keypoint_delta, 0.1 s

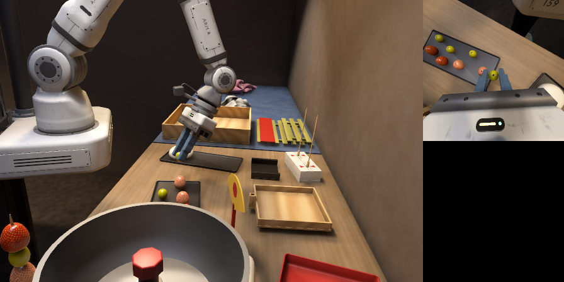R -76 327 773, -46 85 -26, -50 0 87, 24. Camera 411, 1 35 94, 100 -3 0

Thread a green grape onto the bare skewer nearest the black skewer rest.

R526482527519502492513502477
